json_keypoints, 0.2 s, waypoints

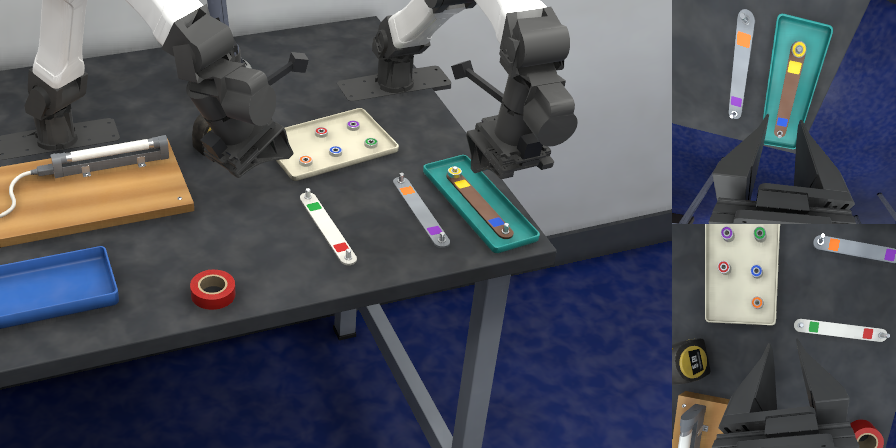R 313 8 90, -9 43 -90, 93 37 8, 32. L 445 289 93, -10 -4 -99, -9 100 -3, 38. Camera 1642 -401 1066, -73 28 -63, 33 94 3
{"right": {"points": [324.1, -43.3, 197.7, 289.3, -1.4, 87.7, 337.1, 17.5, 91.9]}, "left": {"points": [456.8, 294.0, 212.0, 442.4, 317.8, 91.7, 447.8, 259.7, 93.7]}}

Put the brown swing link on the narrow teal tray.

{"done": true}
